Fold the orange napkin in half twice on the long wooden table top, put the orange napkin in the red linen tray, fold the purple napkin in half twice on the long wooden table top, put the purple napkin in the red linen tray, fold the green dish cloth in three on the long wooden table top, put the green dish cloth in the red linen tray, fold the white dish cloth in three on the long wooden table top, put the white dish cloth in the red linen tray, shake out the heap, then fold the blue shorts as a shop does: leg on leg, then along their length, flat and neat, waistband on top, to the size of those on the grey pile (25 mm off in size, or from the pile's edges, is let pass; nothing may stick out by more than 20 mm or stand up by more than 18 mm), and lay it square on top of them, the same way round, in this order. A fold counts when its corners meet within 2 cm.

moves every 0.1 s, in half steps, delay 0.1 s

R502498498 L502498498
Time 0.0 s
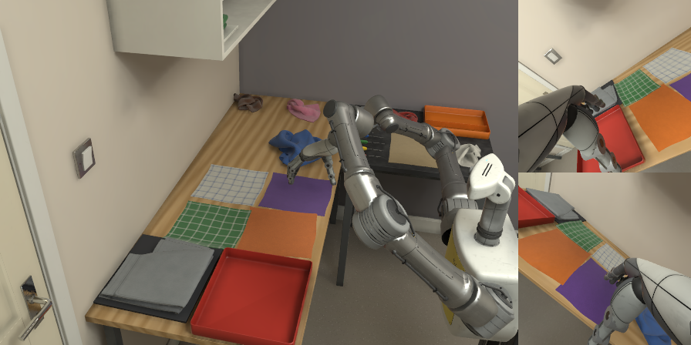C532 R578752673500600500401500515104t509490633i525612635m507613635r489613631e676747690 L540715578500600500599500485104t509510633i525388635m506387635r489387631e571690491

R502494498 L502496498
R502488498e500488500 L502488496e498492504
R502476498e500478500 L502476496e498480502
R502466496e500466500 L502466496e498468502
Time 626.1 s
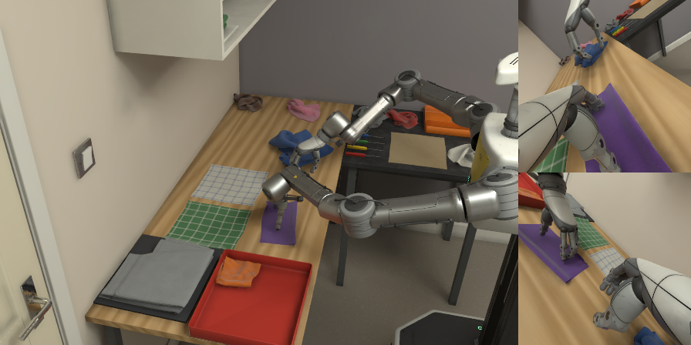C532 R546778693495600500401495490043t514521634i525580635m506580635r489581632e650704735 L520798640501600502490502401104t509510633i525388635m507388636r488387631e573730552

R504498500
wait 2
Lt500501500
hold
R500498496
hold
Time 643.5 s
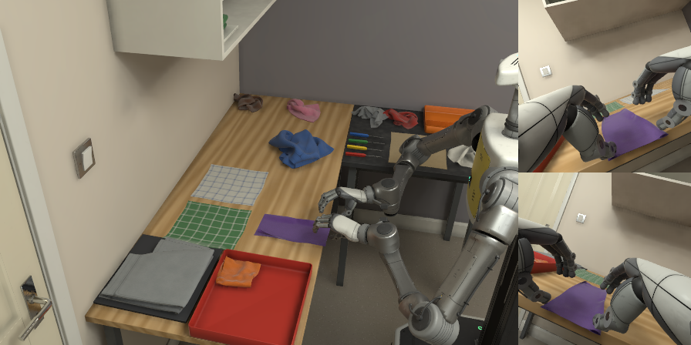C532 R563788633435573479424439520048t513519634i525583635m506583636r489584632e660767713 L558788608453574549577561481048t513482634i525417635m507417636r489416631e618778494

R502498500
hold
R504500500502500502500 L504502498500500502500
R508506498502500506500 L506506498500500504500
R510514496502500508500 L510512498502500508500
R512520496502500512500 L514520498504500512500
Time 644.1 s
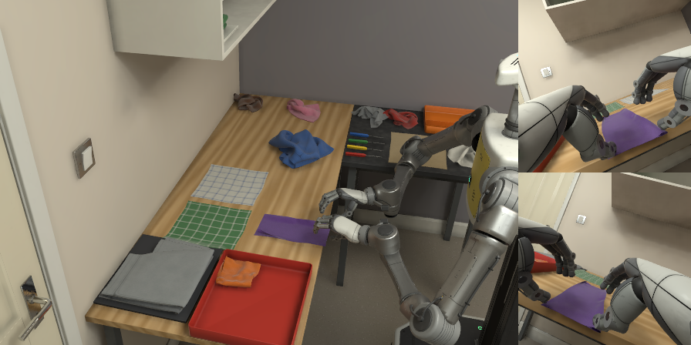C532 R564790632433572480426436519048t513519634i525583635m506583636r489584632e662769713 L558789608451572549575564481048t513482634i525417635m507417636r489416631e620780493

R512526498504500514500 L514526498504500514500
R510530498504500516500e516516490 L512530498504500516500
R506530498504500518500 L508532500504502518500
R502532498504498518500 L502532500504502518500e518512504
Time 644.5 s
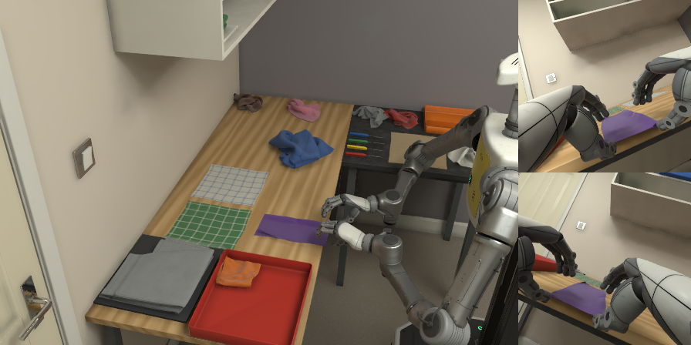C532 R566795632425564482434427517048t513519634i525583635m506583636r489584632e666773710 L560795608443564551567573483048t513482634i525417635m507417636r489416631e628784494

R498532500504498518500 L496532500506500518500e508508506
R492530502504500518500 L490530502506500518500
R490528502504500516500 L490528504504500516500
R490526502502500510500 L492526504502502512500
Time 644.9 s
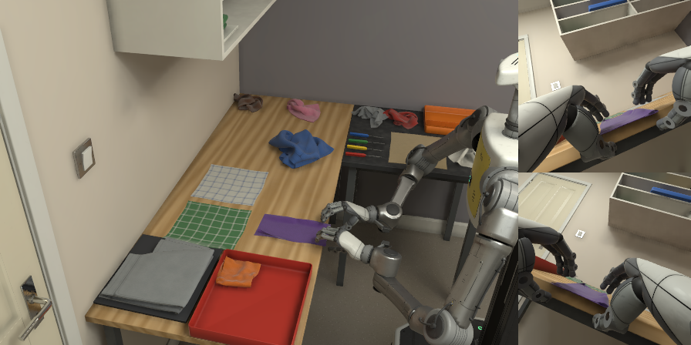C532 R564802632417554484444418514048t513519634i525583635m506583636r489584632e666776707 L558802609435554553557581486048t513482634i525417635m507417636r489416631e629785496

R494520502500500506500 L494522500502502506500
R498516500 L498516500
R500510500 L500508500500500500500
hold
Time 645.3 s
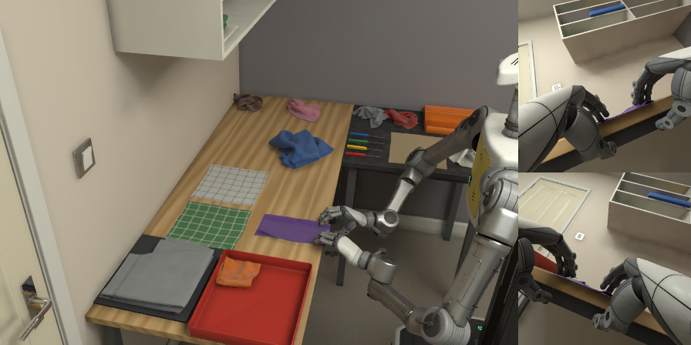C532 R563806633416552484446417514048t513519634i525583635m506583636r489584632e665777706 L557805609434552554554583486048t513482634i525417635m507417636r489416631e628785497

hold
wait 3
L500500498
hold
L500500500
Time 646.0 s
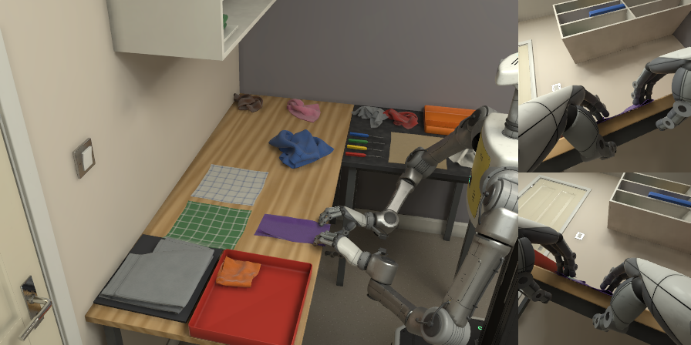C532 R563806633416552484446417514048t513519634i525583635m506583636r489584632e665777706 L557806609434552554554583486049t513482634i525417635m507416636r489416631e628785496

hold
Lm500501499
hold
R504498498 L504498498
R506498498 L506498498
R510498498 L510500496
R512498498 L512500494
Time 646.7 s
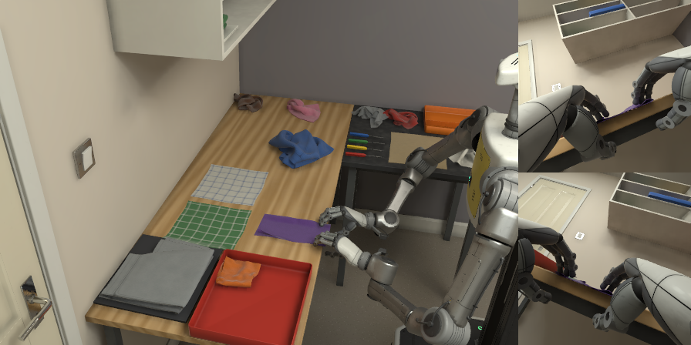C532 R563806632416552484446417514048t513519634i525583635m506583636r489584632e666777706 L558806609434552554554583486048t513482634i525417635m507417635r489416631e628785496

R510500498 L510500496m499501500
R508500498 L508500496m499502500
hold
hold
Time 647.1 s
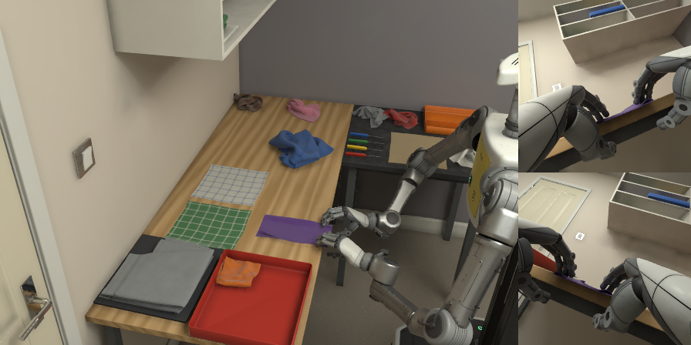C532 R565806632416552484446417514048t513519634i525583635m506584636r489584632e667777706 L559806608434552554554583486049t513482634i525417635m506416635r489416631e629785495

Lm500503500r500501500
hold
Rt500502500i500499500m500498500r500498500 Lt500499500i500501500r500502500
R502496500502500502500t501504500i500495500m500495500r500495500 L502498500500500502500t501496500i500504500m500505499r500501500
R502496500502500504500r500499500 L500496500500500504500
R502496502502500508500t500504499i500499500m500498499r500499499 L500494502502500506500t500500501i500500501m500502500
R502494502502500510500t501508499i500497500m500497499r500498499 L500494502504500510500t500494500i500503500m500502500r500501500
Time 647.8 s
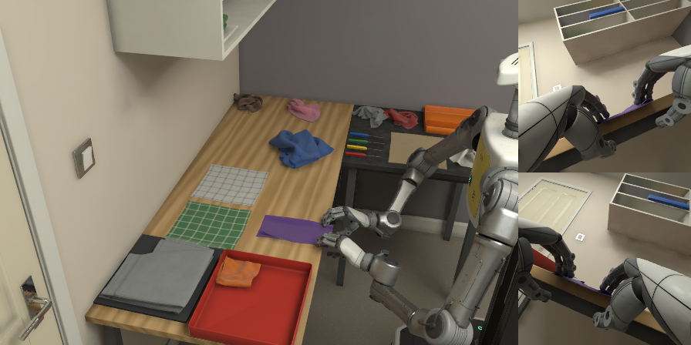C532 R565805632415550485448416513041t514522634i525579635m506580636r489582632e667777706 L559806608433551554552584486043t514478634i525421635m506418635r489417632e629785495

R502492502502500510500t500509498i500496499m500497499r500498500 L502492500504500512500t501484497i499509498m500505499r500503499
R502490500502500512500t500498500i500499500m500499500r500499500 L502490500502500512500t500498500i500502500m500503500r500503500
R502488500502500514500t499495501r500499500 L502488500502500512500r500503500
R502488500504498512500 L502488500504500512500
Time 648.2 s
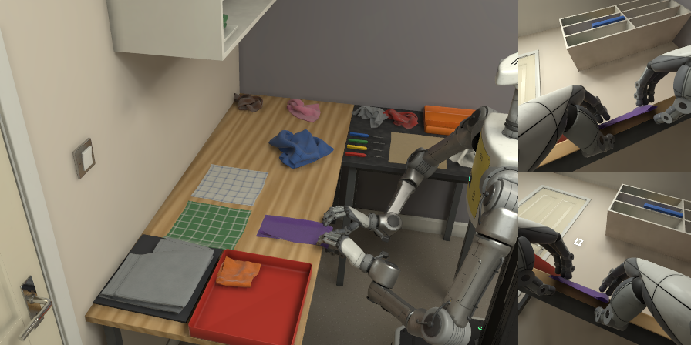C532 R565804633411543486455411512034t515527633i525577635m506578635r489580631e666777705 L559804608429544555545588488032t515471633i524425635m506422635r489420631e627785496

R502488500504500512500 L502488500504500512500
R502488500502500510500 L502490500502500510500
R502492498502500508500 L502490500502500508500
R502494500502500506500 L502492500502500506500
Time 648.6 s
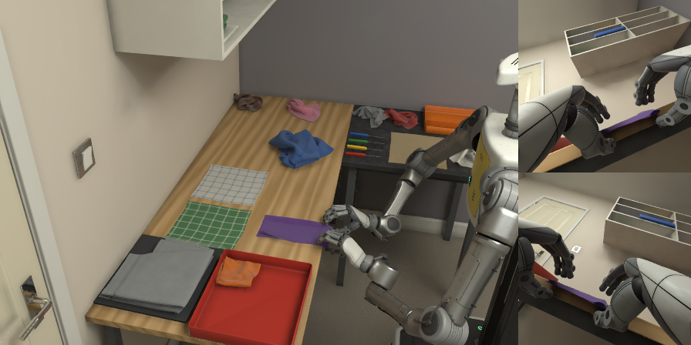C532 R565801633408537486462408510039t514523634i525578635m506578635r489579631e665777705 L559801608425537555538592490038t514476634i525422636m506422635r489421631e626785497

R502496500
hold
hold
R498498500 L498498500
R494498502 L494498500
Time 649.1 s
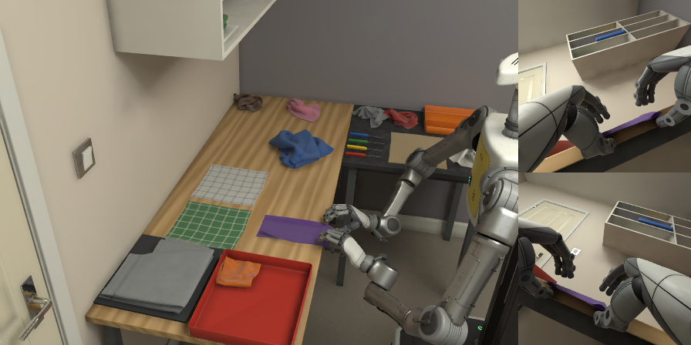C532 R565801633407535486464407509039t514523634i525578635m506578635r489579631e665777705 L559801608425535556536593491038t514476634i525422636m506422635r489421631e626784497

R492498502e486494500 L494498500
R494498502 L494500500
hold
hold
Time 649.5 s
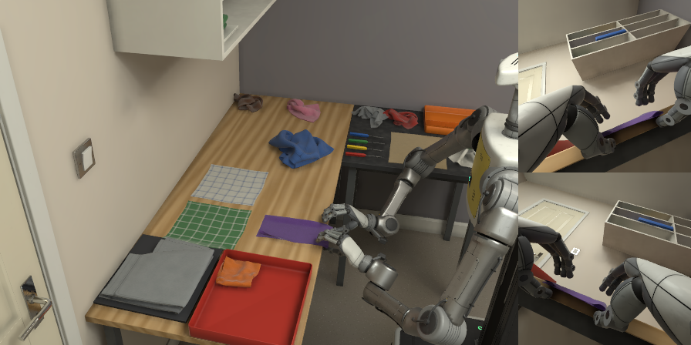C532 R563801633407535487464407509039t514523634i525578635m506578635r489579631e663776705 L557801608425535556536593491038t514476634i525422636m506422635r489421631e625784497

L502496500
hold
Rt500502500i500499500m500499500r500499500 Lt500498500i500503500m500502500r500502500
Rt501505500i500496500m500496500r500496500 L502498500t501495500i500506500m500505500r500505500
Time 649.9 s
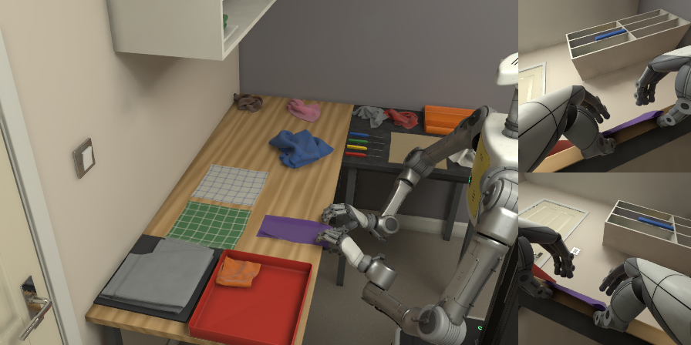C532 R563801633407535487464407509039t514523634i525578635m506578635r489579631e663776705 L557801608425535556536593491038t514476634i525422636m506422635r489421631e625784497

R502498498r500496500 L504498500i500506500r500505500
R504498498t500499500i500496500m500496500r500496500 Lt500499500i500506500m500505500r500505500
Rt500499500i500496500m500496500r500496500 L504498500i500506500m500505500r500505500
R504498498i500496500m500496500r500496500 Li500506500m500505500r500505500
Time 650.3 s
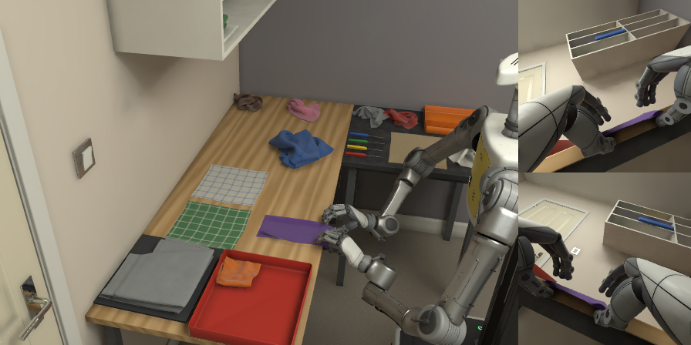C532 R564801633407535486464407509033t514524634i525573635m506574635r489575631e664776705 L557801608425535556536593491030t514475635i525430636m506428635r489427631e625784497

Ri500496500m500496500r500496500 L506498498i500507500m500505500r500505500
R504498500i500496500m500496500r500496500 Li500507500m500505500r500505500
R506498500i500496500m500496500r500496500 Lt500501500i500507500m500505500r500505500
Ri500496500m500496500r500496500 L504500500i500507500m500505500r500505500
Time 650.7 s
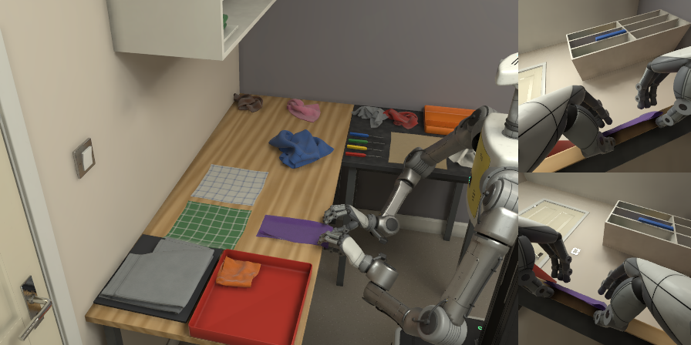C532 R564801633407535486464407509028t514524634i525568635m506569635r489569631e664776705 L558801608425535556536593491022t514474634i525438636m506434635r489434631e625784497

R504500498i500495500m500496500r500496500 Li500506499m500505500r500505500
Ri500495500m500496500r500496500 L504498498m500505500r500505500
R504498498i500495500m500496500r500496500 L504498498m500505500r500505500
Ri500495500m500496500r500496500 Lm500505500r500505500
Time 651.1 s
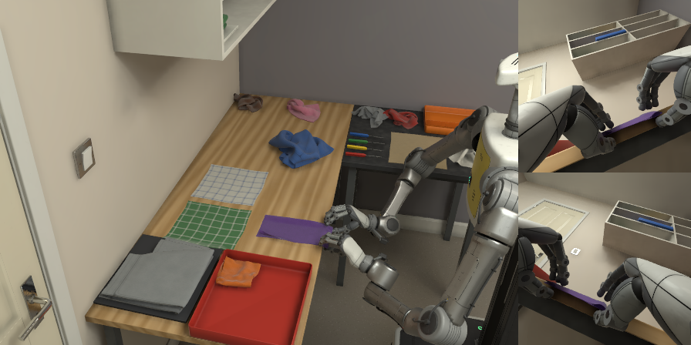C532 R565801633407535486464407509023t514524634i525562635m506564635r489564631e664777705 L559801608425535556536593491016t514475634i525445635m506440636r489440631e626784497

Ri500495500m500496500r500496500 Lt501491499i499502499m500501499r500507500
Ri500495500m500496500r500496500 Lt502482497i498507498m500502498r500507500
Ri500496500m500496500r500495500 Lt501494500i500502500m500504500r500502500
Ri500497500m500495500r500495500 Lt500497501i501501501r500500499
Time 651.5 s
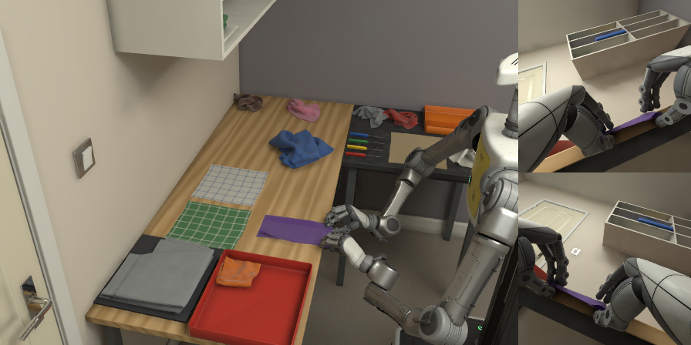C532 R565801633407535486464407509017t514524634i525556636m506559635r489559631e664777705 L559801608425535556536593491002t516464633i524449634m506443634r489446632e626784497

Ri500495499m500495500r500495500 Lt500498501m500504500
Rm500495500r500495500 Lt501495500m500505499
Rt501509499i499497499m500498499r500496500 Lt501493500i500501500
Rt502521496i497492497m500495497r500497499 Lt501493500m500502499
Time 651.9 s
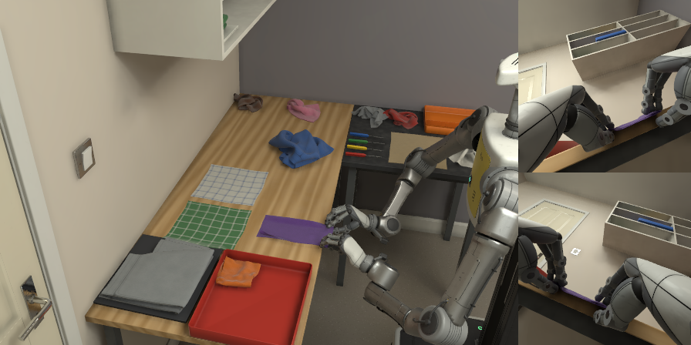C532 R565800633407535487464407509013t514524634i525552635m506555636r489554632e664777705 L559800608425535556536593491001t516464635i525448635m506445637r489445631e626784497

Rt503530491i496487494m499492495r500496498 Lt501492500
Rt503527490i496486493m499491495r500495498 Lt501491497i499504498m500505497
Rt502525491r500497498 Lt502481493i497511496m499510496r500502499
R500500502500500496500t502523491m500492496r500498499 L500494500498500496500t503472488i495516493m499513494r500503499
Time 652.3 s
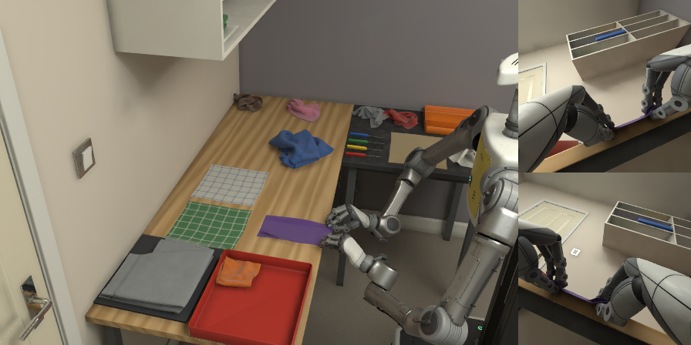C532 R565800633407534486464407509000t517538632i525552635m506552634r489551631e664777705 L559801608425535556536593491000t517461635i526447635m507443637r489445631e626784497

R500496502498500492500t502523491m500491496r500498499 L498490500498500492500t504469486i494517492m499514493
R498488502496500486500t502523491m500490497 L496486500496500486500t504469486r500502499
R494482502496500482500t502524491 L494480502496500484500t504468486r500502499
R492476504496500480500t502524491 L490472502496500482500t503475491i495512495m496510495r500501500
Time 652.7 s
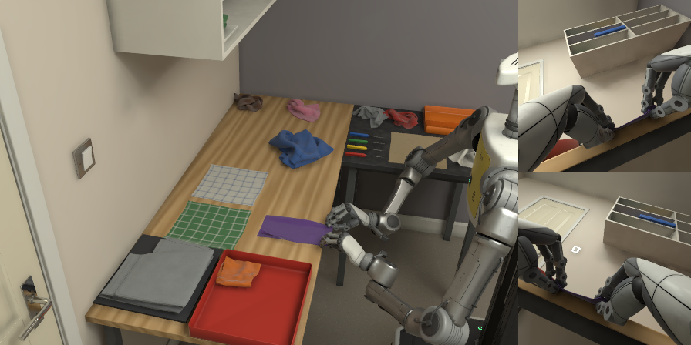C532 R564799633410541485457410511000t517539633i526551635m508551635r489549630e665776707 L558799608428542555543590489000t517461635i526449635m510445637r489448630e627785495

R490472506496500480500t502522492i495487494m497493496 L486470502496500480500t503474490m496510495
R484470504494500478500t502524491 L482468504496500478500t503471489i495514494m497511495
R482470506494500478500t502525490i495484492m498492495 L482470504494500478500t503472489i496516493r500501500
R482470506496500478500t502525490 L482468504494500478500t503472488m499510495e480492506
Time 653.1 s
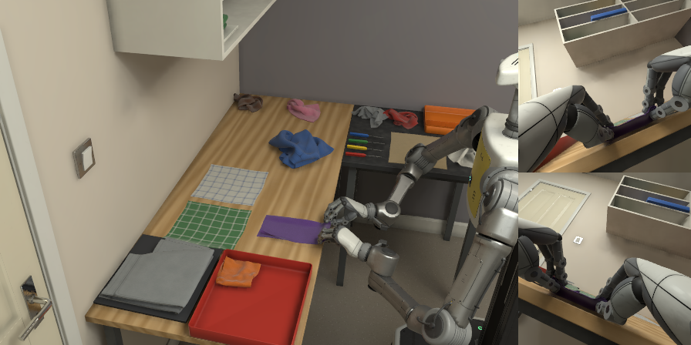C532 R561794633418554483444419514000t517539633i522553635m506550635r489549630e665773710 L555794609435555553557581486000t517460635i525447635m507447636r489449630e628785496

R482470506496500478500t502525490 L480470504496498478500t504470487e468486506
R478470506494502478500t502524490 L478472504496498478500t504469487i494515493m498511494r500501499
R478470506494502478500t502524490e466472512 L478472504494500480500t504469487
R478470506496500478500t502524490 L478472504494500480500t504469487
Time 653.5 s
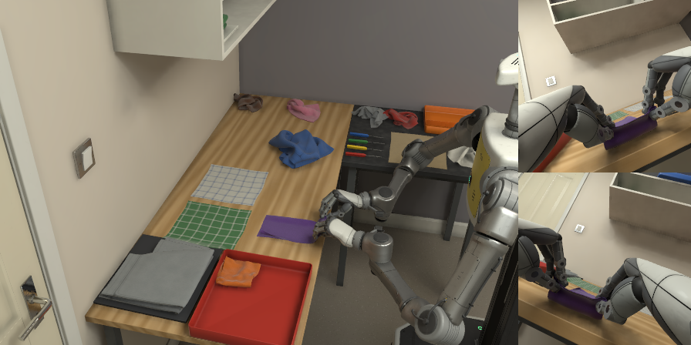C532 R557789635428566481431430518000t517539633i525552635m508551635r489549630e660768712 L551789610445566551569570483000t517460635i526448635m508447637r489450630e620781497

R478472506496500478500t502524490 L478472504494500478500t504470487i495517492
R478472508496500478500t502524490 L478472504494500478500t504470487
R478474506496500478500t502524490 L478472506494500478500t504470487
R478474506496500478500t502524490 L478474504492498478500t504470487
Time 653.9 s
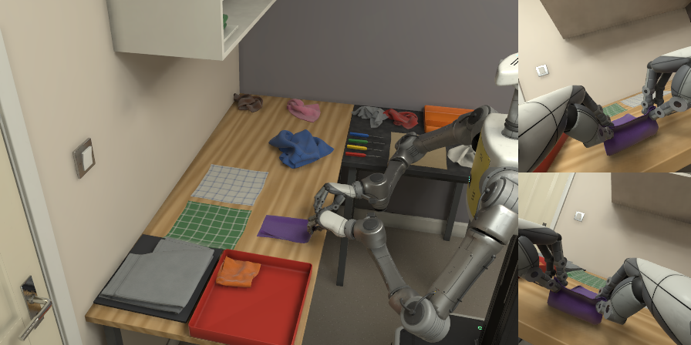C532 R552784636439576478421443520000t517540633i525552635m508551635r489549630e652761715 L546784611457576549579557480000t517459635i524447635m509446637r489451629e609774498

R478474506494500478500t502524490 L478474504492498478500t504470487
R478474508494502478500t502524490e458448510 L478474504494500478500t504470487
R478474506496502478500t502524490e458444510 L476474504494500478500t504470487
R478474506496500476500t502524490e460446506 L476474504494500478500t504470487
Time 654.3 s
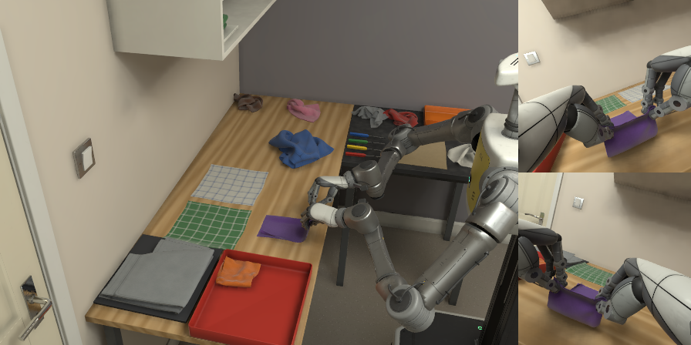C532 R548780637452584474413457523000t517540633i525552635m508551635r489549630e644751717 L542780612470584545588543478000t517459635i524447635m509446637r489451629e598765500

R476476508496500476500t502524490e464448504 L476474504494500478500t504470487
R478478508496500480500t502523490e468452504 L480478504494500480500t504470487
R482478506496500482500t502523490 L482480504494500482500t504470487
R488482504496500486500t502523490 L486484502496500486500t504470487
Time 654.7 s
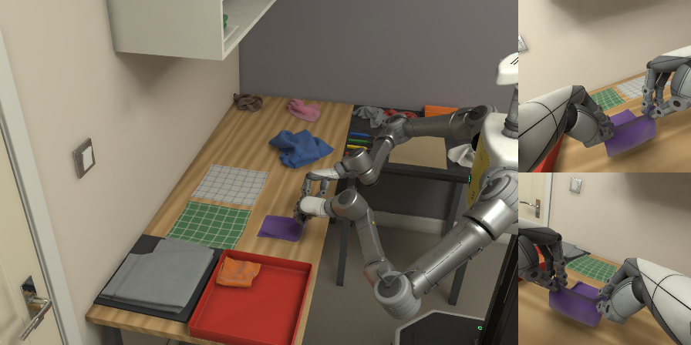C532 R543776638466590471407473524000t517540633i525552635m508551635r489549630e637741718 L537776614484590541593527476000t517459635i524447635m509446637r489451629e590756503

R492486502498500490500t502523490 L490486500498500490500t504470487
R496492502t502523490 L494492500t504470487
Rt502523490 Lt504470487
Rt502523490 Lt504470487
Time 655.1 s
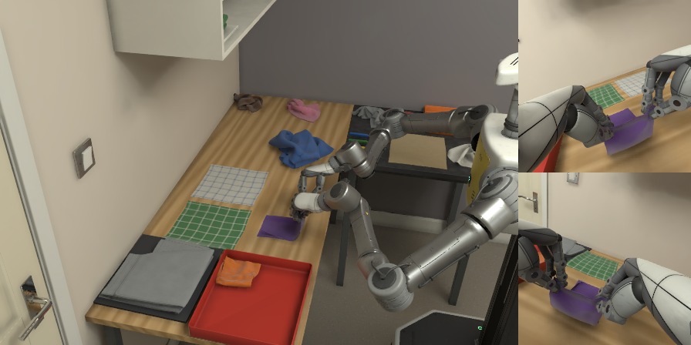C532 R541774639472591470405479524000t517540633i525552635m508551635r489549630e636738718 L535774614490591540595521476000t517459635i524447635m509446637r489451629e588754504

R502498500500500500500t502523490 Lt504470487
Rt502523490 L502498498500500500500t504470487
Rt502523490 Lt504470487
Rt502523490 Lt504470487
Rt502523490 Lt504470487
Rt502523490 Lt504470487
Rt502523490 Lt504470487
Rt502523490 Lt504470487
Rt502523490 Lt504470487
Rt502523490 Lt504470487
Rt502523490 Lt504470487
Rt502523490 Lt504470487
Rt502523490 Lt504470487
Rt502523490 Lt504470487
Rt502523490 Lt504470487
Rt502523490 Lt504470487
Rt502523490 Lt504470487
Rt502523490 Lt504470487
Rt502523490 Lt504470487
Rt502523490 Lt504470487
Rt502523490 Lt504470487
Rt502523490 Lt504470487
Rt502523490 Lt504470487
Rt502523490 Lt504470487
Rt502523490 Lt504470487
Rt502523490 Lt504470487
Rt502523490 Lt504470487
Rt502523490 Lt504470487
Rt502523490 Lt504470487
Rt502523490 Lt504470487
Rt502523490 Lt504470487
Rt502523490 Lt504470487
Rt502523490 Lt504470487
Rt502523490 Lt504470487
Rt502523490 Lt504470487
Rt502523490 Lt504470487
Rt502523490 Lt504470487
Rt502523490 Lt504470487
Rt502523490 Lt504470487
Rt502523490 Lt504470487
Rt502523490 Lt504470487
Rt502523490 Lt504470487
Rt502523490 Lt504470487
Rt502523490 Lt504470487
Rt502523490 Lt504470487
Rt502523490 Lt504470487
Rt502523490 Lt504470487
Rt502523490 Lt504470487
Rt502523490 Lt504470487
Rt502523490 Lt504470487
Rt502523490 Lt504470487
Rt502523490 Lt504470487
Rt502523490 Lt504470487
Rt502523490 Lt504470487
Rt502523490 Lt504470487
Rt502523490 Lt504470487
Rt502523490 Lt504470487
Rt502523490 Lt504470487
Rt502523490 Lt504470487
Rt502523490 Lt504470487
Rt502523490 Lt504470487
Rt502523490 Lt504470487
Rt502523490 Lt504470487
Rt502523490 Lt504470487
Rt502523490 Lt504470487
Rt502523490 Lt504470487
Rt502523490 Lt504470487
Rt502523490 Lt504470487
Rt502523490 Lt504470487
Rt502523490 Lt504470487
Rt502523490 Lt504470487
Rt502523490 Lt504470487
Rt502523490 Lt504470487
Rt502523490 Lt504470487
R500498502t502523490 L500498500500500498500t504470487
R496498502500500496500t502523490 L496496500498500496500t504470487e490486504
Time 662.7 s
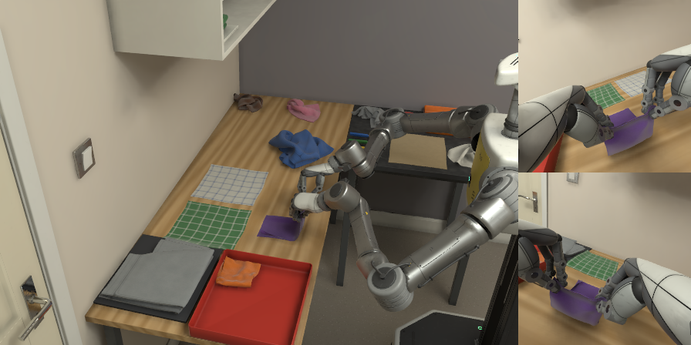C532 R541774639472591470405479524000t517540633i525552635m508551635r489549630e635738717 L535774614490591540595520476000t517459635i524447635m509446637r489451629e588753504

R488498502498500492500t502523490 L488496502498500492500t504470487e484478508
R480498504498500488500t502523490 L480498502496500488500t504470487
R476496506496500484500t502523490 L474498502496500484500t504470487
R472494506496500482500t502523490 L470496504496500482500t504470487
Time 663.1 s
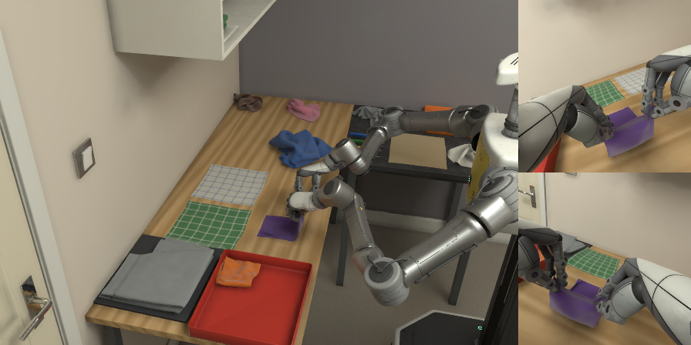C532 R537774639480593468404488524000t517540633i525552635m508551636r489549630e632734716 L532774615498593537596512476000t517459635i524447635m509446637r489451629e584748506

R470496506496500480500t502523490 L470496504496500482500t504470487
R470498508496500480500t502523490 L470498504496500482500t504470487
R470504508496500482500t502523490 L470502506494500482500t504470487
R470514508496500484500t502523490 L470512506494500482500t504470487
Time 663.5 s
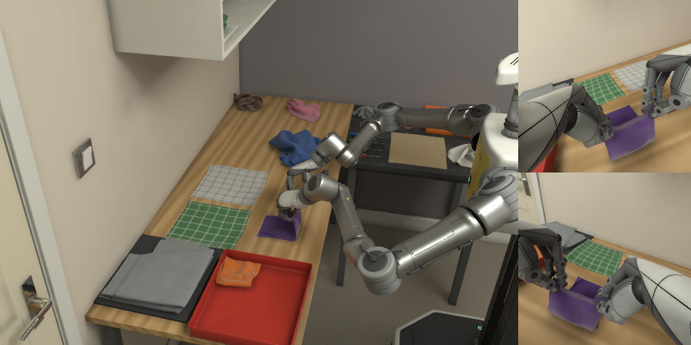C532 R531774641494593465403503524000t517540633i525552635m508551636r489549630e626728713 L525774616511593534597498475000t517459635i524447635m509446637r489451629e580743511

R472522508496500484500t502523490 L470524506496498484500t504470487
R472528508496500486500t502523490e474490474 L470530506496498484500t504470487
R472530508496500486500t502523490 L472530506496500486500t504470487
R472528508498500486500t502523490 L472528506496500488500t504470487
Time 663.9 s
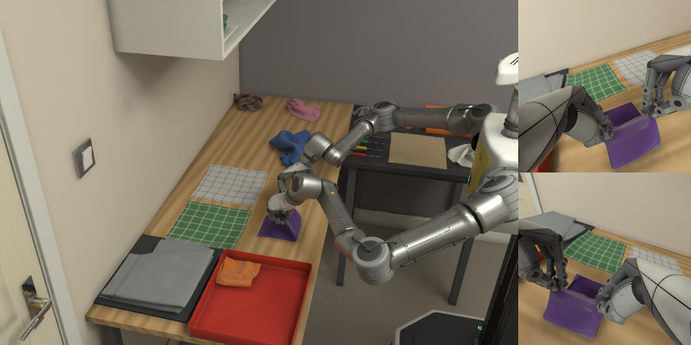C532 R525780642504592461404515524000t517540633i525552635m508551636r489549630e621725708 L519780618522592531596485476000t517459635i524447635m509446637r489451629e577740518

R472526508498500488500t502523491 L472526506498500490500t504470487
R472526508498500490500t502523491 L472526506498500490500t504470487
R474526508498502490500t502523491 L472526504496500490500t504470487
R474526508498502490500t502523490 L472526506496500490500t504470487
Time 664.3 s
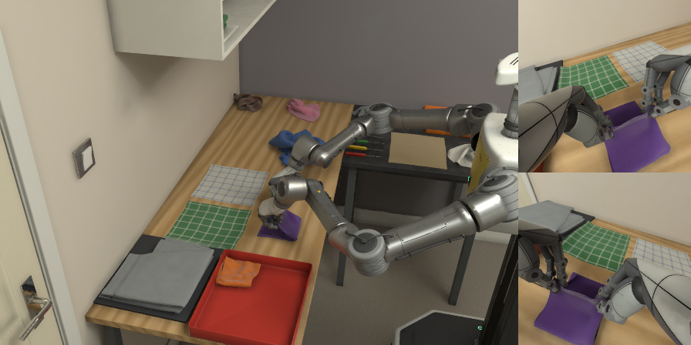C532 R519786644513590459406524523000t517541633i525552635m508551636r489549630e616726702 L513786619530591529594476476000t517459635i524447635m509446637r489451629e575739525

R472526508498500490500t502523490 L472524506498498490500t504470487
R472524508500500490500t502523490 L472526506498498490500t504470487
R474522508500500490500t502523491 L472524506496500490500t504470487
R476522506498500490500t502523491 L474524504496500490500t504470487
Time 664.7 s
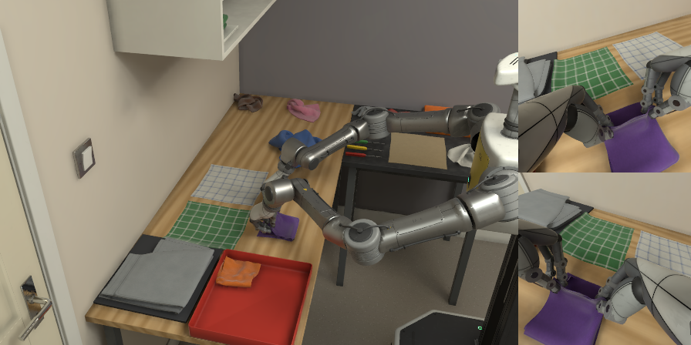C532 R513792645520588458408532523000t517541633i525553635m508551636r489549630e611726692 L507792621538588528592468477000t517459635i524447635m509446637r489451629e574737535

R480520506498500492500t502523491 L478518504496500492500t504470487
R484514504500500494500t502522490 L484514502498500494500t504470487
R490506504500500496500t502522490i495483492 L492508502t504470487
R498502502t502522491 L498504500t504470487
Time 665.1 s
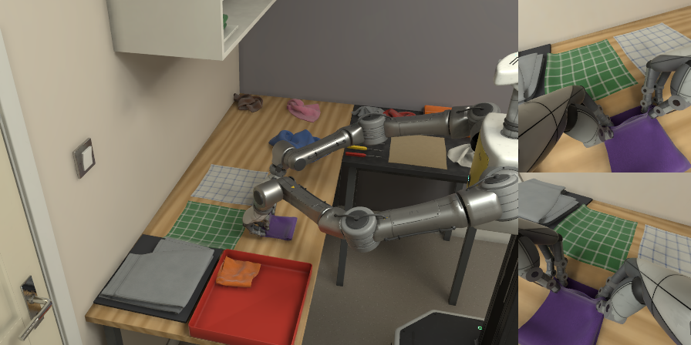C532 R509796646525586456410537522000t517541633i525552635m508552636r489549630e607727683 L503796622543586526590463477000t517459635i524447635m509446637r489451629e574735544

Rt502519492i496485493m497492495 Lt504470487
Rt501512496i496489496m497494497r500501501 Lt504470487
Rt501515494i497487494m498493496 Lt504470487
Rt502519493i499484493m500492496r500499500 Lt504470487
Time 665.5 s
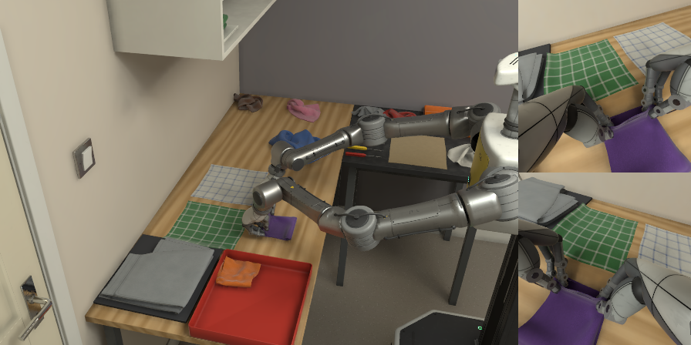C532 R509796646525586456410537522000t517540633i525552635m506551636r489550630e606727682 L503796622542587526590463477000t517459635i524447635m509446637r489451629e574735545

Rt502521492i496485493m500492495 Lt504470487
Rt502523490i495483492 Lt504470487
Rt502523490 Lt504470487
Rt502523490 Lt504470487
Rt502523490 Lt504470487
Rt502523490 Lt504470487
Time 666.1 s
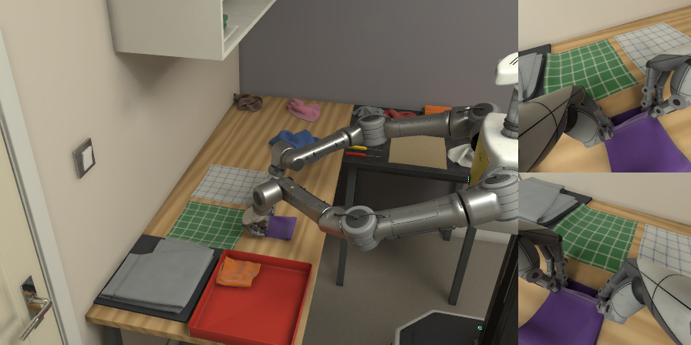C532 R509796646525586456410537522000t517541633i525552635m507551636r489548630e606727682 L503796622542587526590463477000t517459635i524447635m509445637r489451629e574735545

Rt502523490 Lt504470487
Rt502523490 Lt504470487
Rt502523490 Lt504470487
Rt502523490 Lt504470487
Rt502523490 Lt504470487
Rt502523490 Lt504470487
Rt502523490 Lt504470487
Rt502523490 Lt504470487
Rt502523490 Lt504470487
Rt502523490 Lt504470487
Rt502523490 Lt504470487
Rt502523490 Lt504470487
Rt502523490 Lt504470487
R504496500502500504500t502520492i496487494m499494496r500502500 L502496498500500502500t503473488i497515493m497509494r500497501
R502496502504502510500t500508497i499499498m499505498r500510501 L500496498502500510500t501488495i500500499m497499497r500489502
R500496502504500514500t498494501i501514502m499512499r500521502 L500496498504500516500t499505499i502487500m499487499r500485501
R500496502504500516500t498488502i500518501m499516500 L500498498504500516500t498512500i503483500m499486500r500482501e502510478
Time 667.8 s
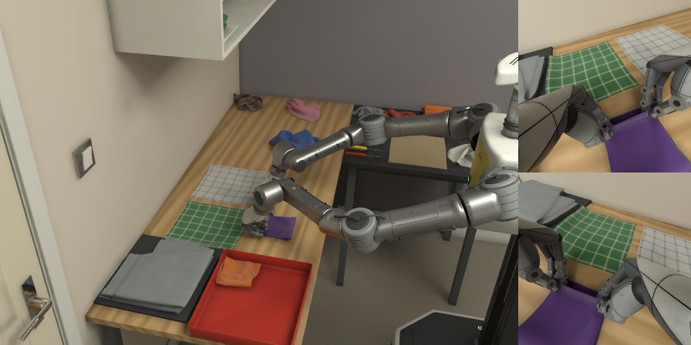C532 R508796647520589458408531523000t517542632i525557636m507556634r489558631e608728686 L502796622537589527592469477000t517457633i524442636m507442635r489441631e574737541

R500496500504500518500t497485502i499519500m500517501r500510500 L498498500504500516500t497516501i501483499m500484500r500487501
R500498500502500518500t499492501i499509499m500510501r500507500e510506518 L498498502504500516500t498509501i500491500m499492500r500492501
R498498500502500518500i500502499 L500498502506500516500i500498500
R498496500504500516500 L500498500506500516500
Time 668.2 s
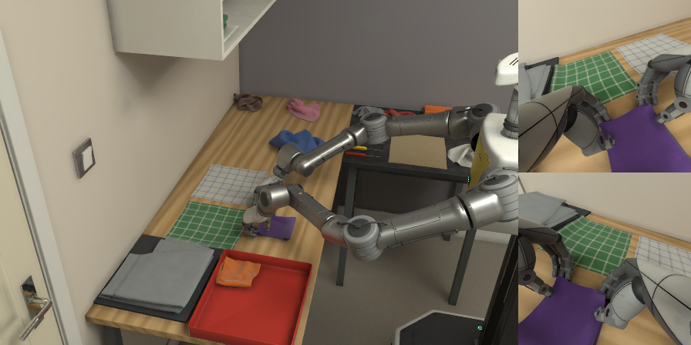C532 R507796647508592461405519524028t515528634i524573635m506572635r489572632e611729691 L501796622526592530595481476029t515471635i525426635m506427636r489428632e575739536

R500498498504500516500 L500498500504500516500
R500498500502500518500 L500498500504500516500i500501500
R500500500502500514500 L500498502504500514500
hold
